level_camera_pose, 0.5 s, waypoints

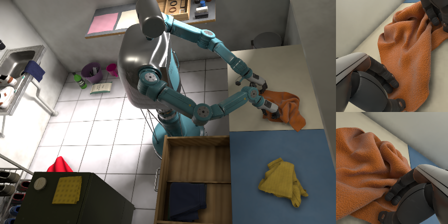R 266 1283 815, 3 100 6, 90 -1 -43, 22, tips 15 28 124, 21 63 124, 4 66 124. L 235 1284 986, 0 100 -6, -98 1 20, 22, tips 15 -29 124, 21 -66 125, 4 -66 125. Base. Camera 2121, -19 79 58, 97 24 0
R567821454503600506590499457022t500500500i500500500m500500500 L559821496500600494402501520022t500500500i500500500m500500500 B500500500

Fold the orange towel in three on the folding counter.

R567822454503600505590499457026t500502500i500503501m500502501 L559822496498600494402500520025t500498500i500498500m500499501
